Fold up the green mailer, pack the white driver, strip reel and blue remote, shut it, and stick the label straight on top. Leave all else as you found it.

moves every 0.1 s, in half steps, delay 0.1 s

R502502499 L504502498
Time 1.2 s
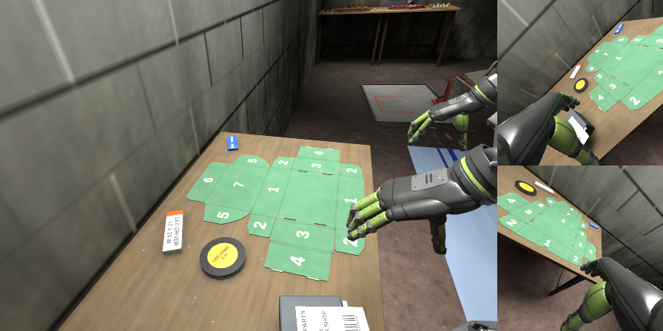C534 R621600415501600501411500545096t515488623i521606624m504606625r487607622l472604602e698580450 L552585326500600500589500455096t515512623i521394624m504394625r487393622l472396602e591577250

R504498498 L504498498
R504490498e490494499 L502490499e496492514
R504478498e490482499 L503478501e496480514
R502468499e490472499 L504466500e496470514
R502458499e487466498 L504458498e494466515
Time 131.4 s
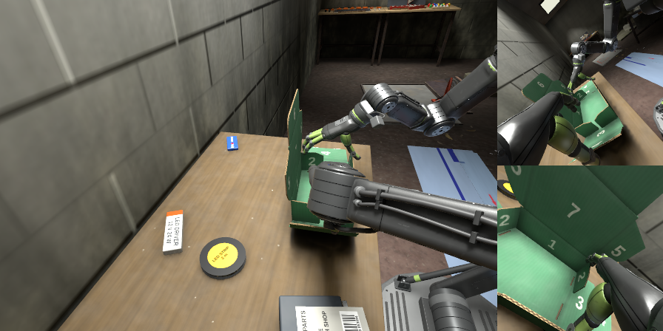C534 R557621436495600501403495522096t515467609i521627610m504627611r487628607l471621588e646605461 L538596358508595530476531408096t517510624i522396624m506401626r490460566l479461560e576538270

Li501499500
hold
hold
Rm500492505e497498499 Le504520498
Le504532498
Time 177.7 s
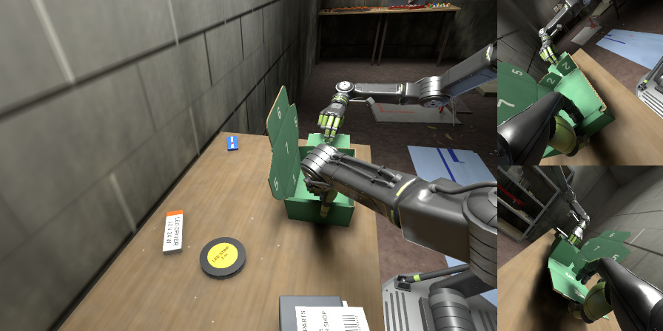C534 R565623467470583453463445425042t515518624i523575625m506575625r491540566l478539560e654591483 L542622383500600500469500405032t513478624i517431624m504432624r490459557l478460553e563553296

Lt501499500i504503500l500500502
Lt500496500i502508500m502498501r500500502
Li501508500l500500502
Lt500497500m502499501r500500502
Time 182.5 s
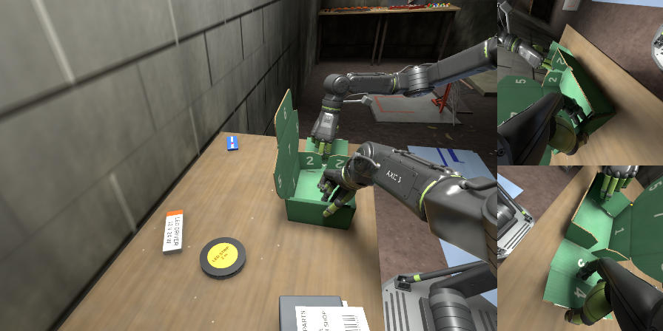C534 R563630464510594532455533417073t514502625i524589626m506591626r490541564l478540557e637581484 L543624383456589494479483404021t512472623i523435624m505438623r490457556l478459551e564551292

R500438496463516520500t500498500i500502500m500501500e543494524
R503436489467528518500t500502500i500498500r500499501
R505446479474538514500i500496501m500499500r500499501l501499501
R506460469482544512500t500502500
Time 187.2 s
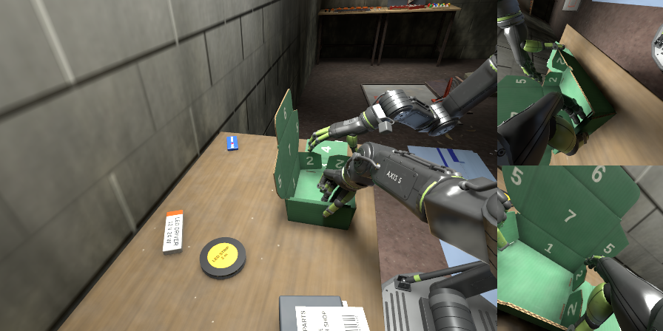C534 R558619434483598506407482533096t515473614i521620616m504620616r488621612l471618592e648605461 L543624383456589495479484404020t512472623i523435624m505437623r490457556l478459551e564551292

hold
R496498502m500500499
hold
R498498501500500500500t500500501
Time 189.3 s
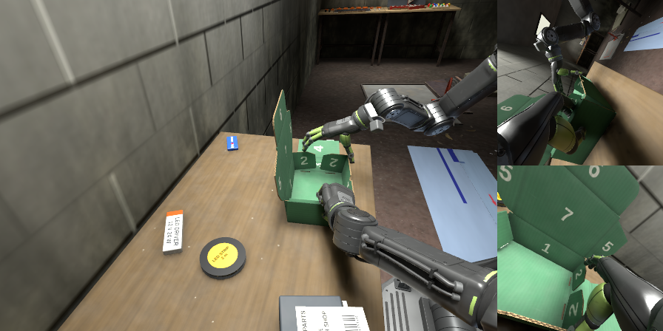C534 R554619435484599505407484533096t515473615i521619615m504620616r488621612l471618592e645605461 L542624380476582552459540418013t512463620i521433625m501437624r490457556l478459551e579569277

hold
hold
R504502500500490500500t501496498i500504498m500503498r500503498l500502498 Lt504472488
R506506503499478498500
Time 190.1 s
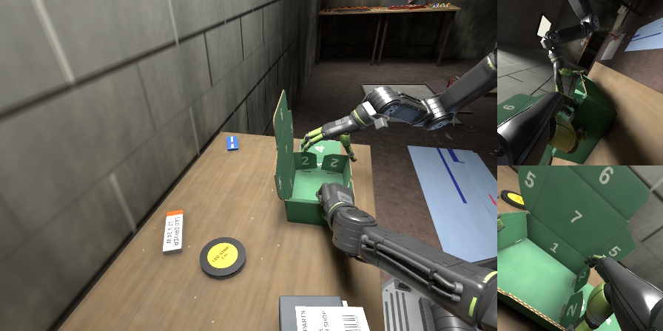C534 R555620436485599502402485515096t517468611i521623613m504623614r488624611l471620590e648603466 L542623381475582552460540418013t514463621i525434625m499438623r490457556l478459551e579569277

R497502506499492494500t497503501
R497504504498498492500t497503501
R498506501500500491500t496504502 Lt504473488i495526488m506521487
R498506501500500491500
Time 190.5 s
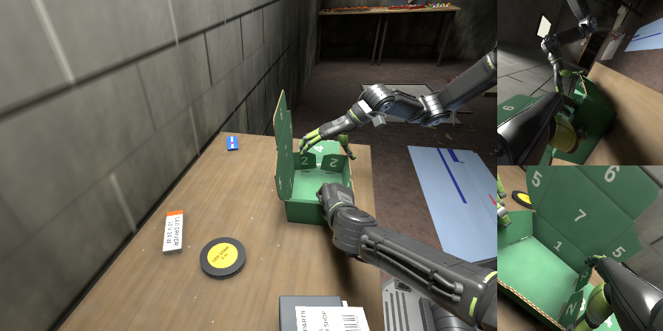C534 R554621436490599501401490510096t516468610i521623613m504624614r488624610l471620590e646601468 L542623381475582552459540418013t514463621i525434625m499438623r490457556l478459551e579569277

R498508501499500489500t497505503
R499508503500500491500 Lt502474489m502521488
hold
Rt498504502
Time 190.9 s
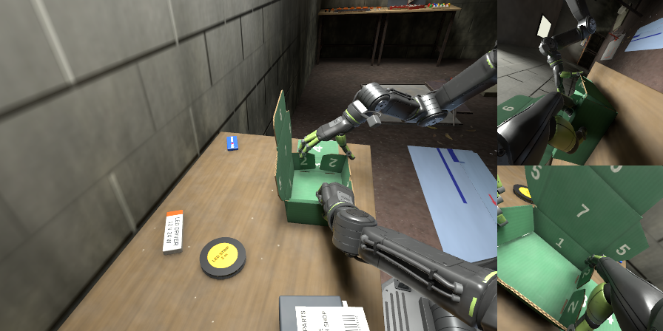C534 R554622436497600500401497510096t515469611i521623613m504624614r487624610l471620590e643600468 L542623381476582552459540418013t514463621i523434625m504438624r490457556l478459551e579569277

hold
R501502502500500500500
Rt498503501
R499498503501498506500t498502501
R499494503501498511500
R500496500501500511500t498501501
R498498496
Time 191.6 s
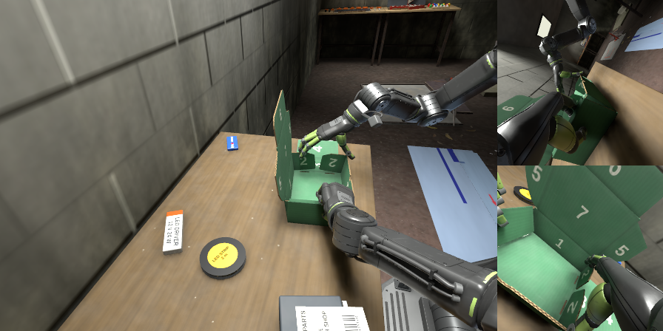C534 R554621436494600501401494509096t515469611i521623613m504624614r488624610l471620590e644600468 L542623381476582552459540418013t514464621i523434625m504438624r490457556l478459551e579569277

R496500497500502500500 Lt501474489
R497502499498500496500
R497504499499500494500
R498506501499500494500
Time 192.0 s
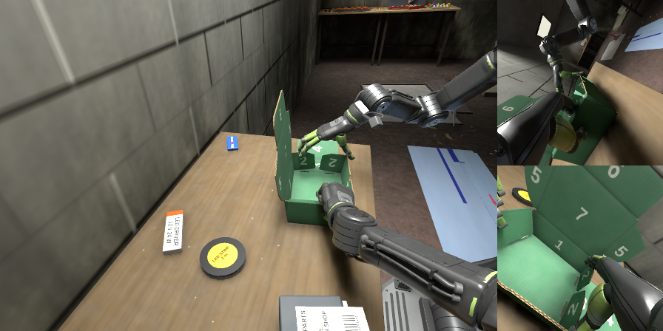C534 R553621435493600501401493510096t513468611i521623613m504624614r488624610l471620590e644601467 L542623381476582552460540418013t514464621i523434625m504438624r490457556l478459551e579569277

R500506500500500496500t500501501
R500506500500500496500t501501501r500498501
R500506500
hold
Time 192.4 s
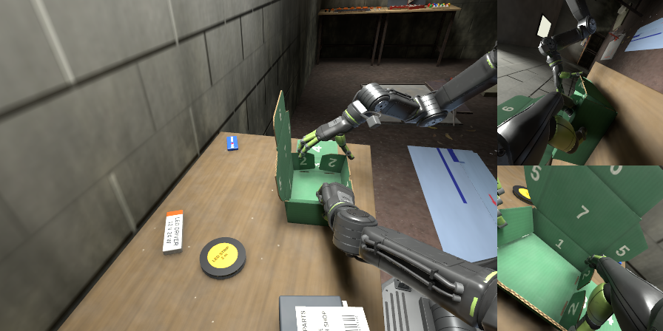C534 R553621436495600501401495510096t513468611i521623613m504624614r488626609l471620590e642600467 L542623381475582552460540418013t514464621i523434625m504438624r490457556l478459551e579569277

Rt501501500r500497502
Rr500496502 Lt501474489i497526488m501521487
Rt502501500r500496503 L505510502497500499500t500477491i498523491m501519489
L505506502491490500500t499485495i500518493m502516491r500500499l500499499
Rr499495503 L504502503485482501500t500491498i504513496m502512493e484460495
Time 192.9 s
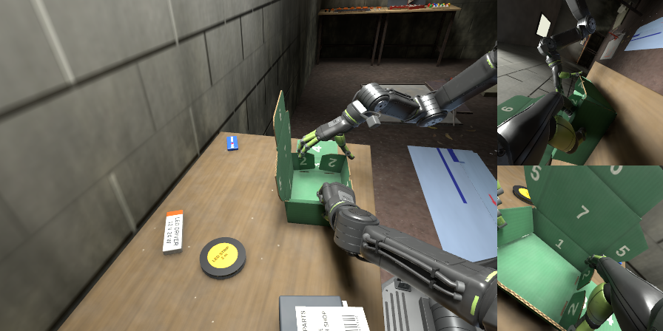C534 R553621436495600501401495510096t514467610i521623613m504624614r488626609l471620590e642600467 L542623381474583550461539416013t513464621i519435624m505438623r490457556l478459551e579569277

L506504503479482503500t499497500i501509497m500506497
Ri500496502r500491506l501494506 L505504502475486504500t500498500i501506499m499502499
Rt501505504i500494503m500498501 L503506501475490504500t500499500i501504499m500501500e454416532
Rr500492506 L503506501480492504500t500500501i501502500m500500501
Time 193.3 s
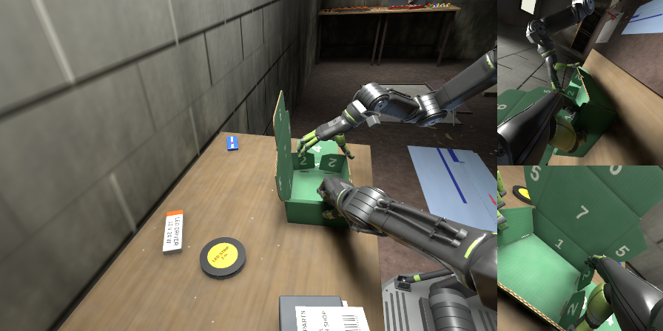C534 R553621436495600501401495510096t515467610i521621614m504624614r488625610l472617592e642600467 L543623381466588533471524407016t514468623i522436624m506438623r490457555l478458550e572555278

Rt500505504 L504506500485494501500t500501501i500502500m500499501e471442534
Rt500505503i500498501r500492505l500499501 L506506499487496500500t500501500i500501500r500500501l501501501
Rt500505503m500499501r500491505l500499501 L504506498483494502500t501501500i500501500m500499500
Ri500498501m500498501r500491505l500498501 L501504497477490504500t501501500r500501502l501501502
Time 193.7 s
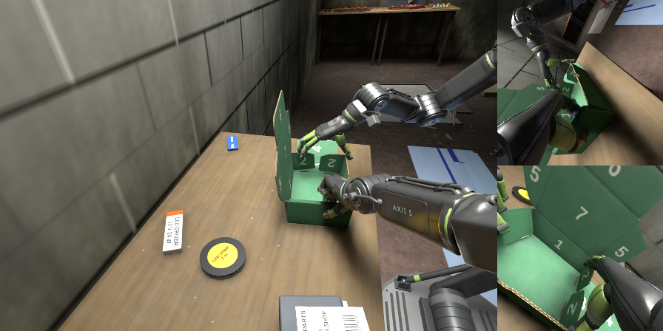C534 R553621436494600501401494510096t515471613i521617616m504622615r488624612l472614595e642600467 L543623382464590523474514404019t513470624i523435625m506437624r490457555l478458550e567545284

Rm500498502r500491505l500498502 L498504501469486506500t502500500i501501500m500499501r500501502l501501502
R504512500498500492500i500499501r500490505 L499506503467484507500m500499501r500501502
Rl500499501 L499506503472484506500t501500500i500501500r500500502l500501502
Rm500499501r499490506l500498501 L498504501480490504500
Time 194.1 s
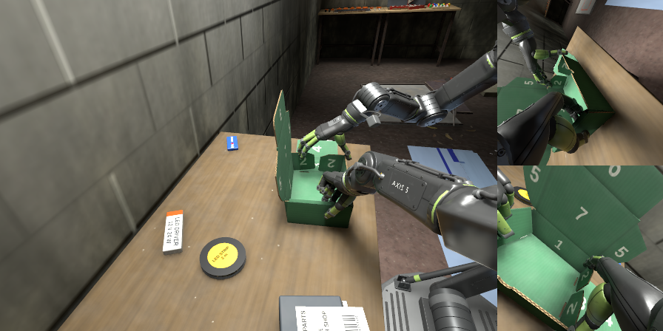C534 R553621436494600501401494510096t515474615i521616617m504620617r488623613l472611597e642600467 L543624382459591499484492402021t515470624i524433625m506435625r490458558l479459553e565549288

R505512497r499489506 Lr500500501
Rt500499500 L497502495
Ri501500501 Lr500501501
R505512497498502492500
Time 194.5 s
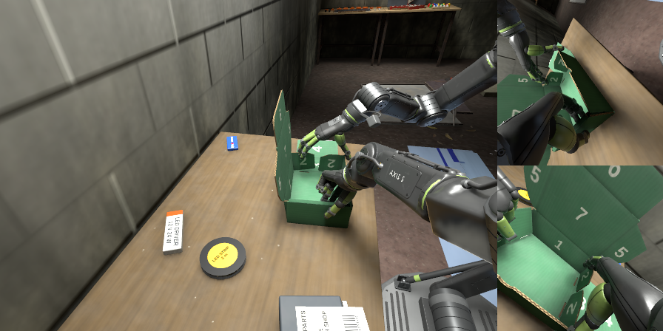C534 R553621436494600501401494510096t515473615i521615618m504619617r487623614l472609598e642600467 L543624382458590493487486402022t515470624i523432625m506434625r490458559l478460554e564550291

R503512494498508492500l500500501 Ll501500501
R503512489498514492500t500501500i500499501m500499501r500489505l500499501 L500502496
R502512487498516492500
R502512487498518492500
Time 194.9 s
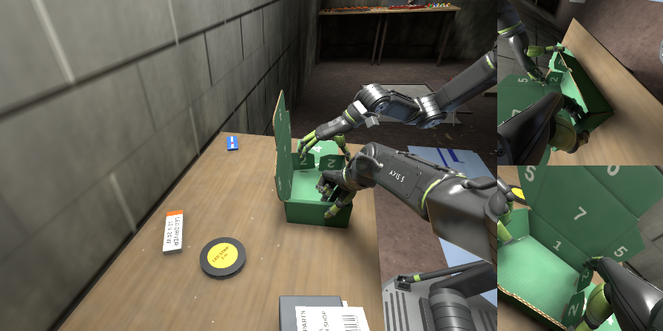C534 R552621435494600501402494517096t515473615i521615619m504619618r488623614l472609599e641601465 L543624382458590493487486402022t515470624i523432625m506434625r490459560l479460555e564550291

R502512487498518492500
R502512487496518493500 Lt500501500
R498500488498518496500t500501501i500499500m500499500r500496502l500499501e483502482
R498498488499518498500e481502483 Lt501499500
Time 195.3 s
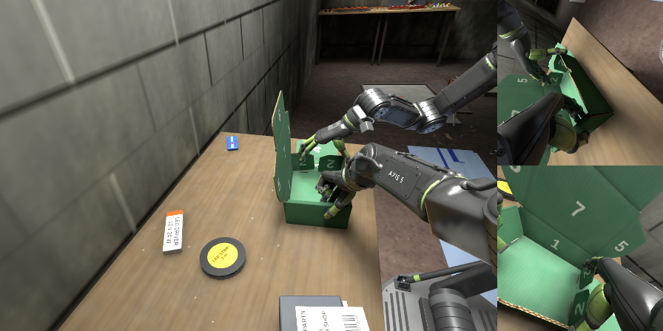C534 R552622432497600501404497529096t515474615i521615619m504618618r487613618l472608599e639602460 L543624381458590493487486402023t515471624i523433625m506434625r490459560l479460555e564550291

Lt501497500i500502500m500501500
R501498497500504500500
hold
hold
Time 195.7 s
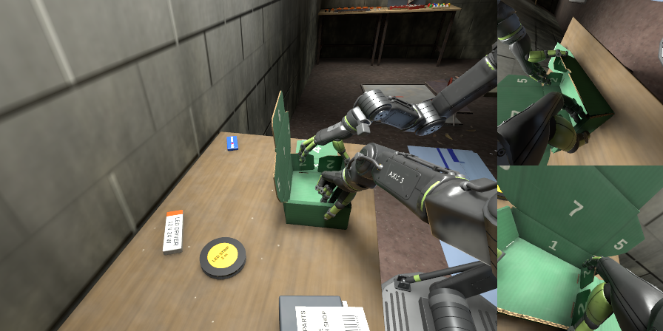C534 R551622431498600501407497536096t514474615i521614619m505617618r487611619l472607600e637603458 L543624381458590492487486402022t515471624i523433625m506435625r490459560l479460555e564550291

hold
hold
R503498501
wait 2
R503498501
Ri500501500m499500500r501500500l500501499
R503496501t500497498i500505497m499503498r501505497l499505496
R503492501t500495497i500509493m499507495r501512491l500509493
R503484501t500494496i500510492m499508494r501511492l499512490
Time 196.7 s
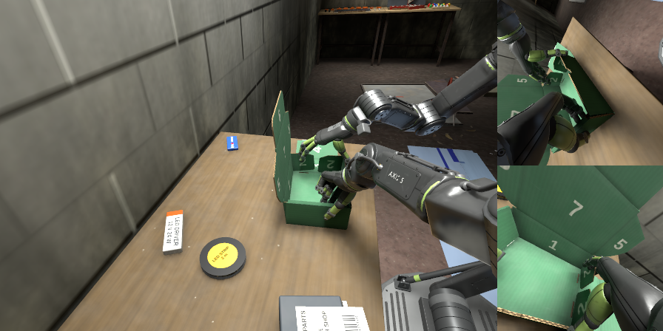C534 R552622431498600501407498536096t515473614i521616618m505618618r487614618l472610598e637603458 L543624381458590492487486402022t515471624i523433625m506435625r490459560l479460555e564550291

R507482501501498502500t501496497m499507495r501508494
R513488500502494504500t501498498m499505496r501508494l499506494
R514494504502490508500m500502498r500505496 Lt500496499i500503500m500502500
R509494513504486511500m500500501r500502498
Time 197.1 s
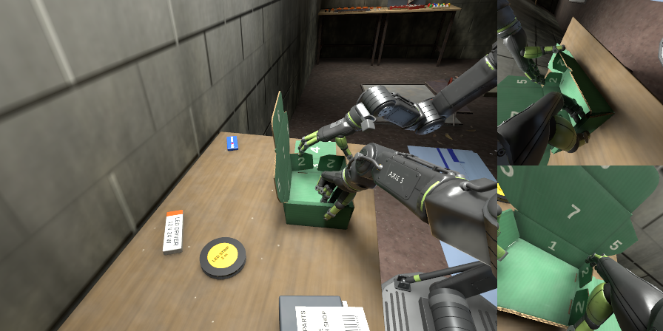C534 R553620431496600502406495533096t515467611i521625611m504627611r488626609l471621589e637602459 L543624381458590492487486402022t515471624i523433625m506435625r490459560l479460555e564550291

R505494522504484511500m500499501
R502498524502482508500
R497502520500484504500
R496506514498490501500
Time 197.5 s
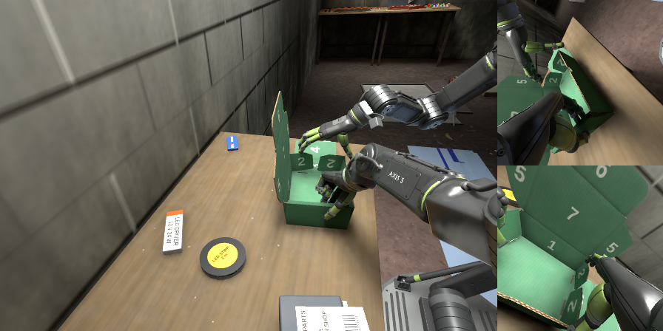C534 R553619435488599503403488520096t515467610i521625611m504626612r488627608l470622587e643602465 L543624381458590492487486402021t515471624i523434626m506436625r490459560l479460555e564550291

R498504508499496498500
hold
hold
R502498499
hold
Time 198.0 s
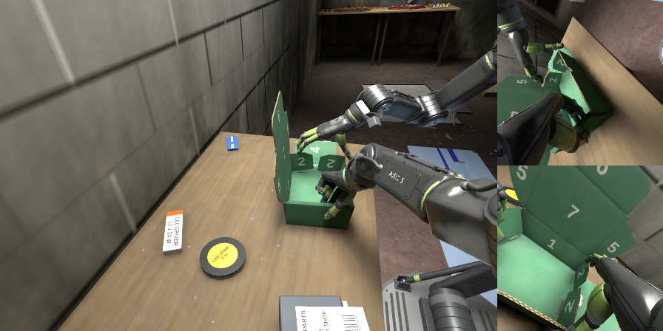C534 R552620437489599502402489517096t515467610i521625611m504626612r488626608l470622587e644601468 L543624381458590492487486402021t515471624i523434626m506436625r490459560l479460555e564550291

hold
R500500500500502496500
R497500499498504492500
R497502499497502490500
R499504498498500492500
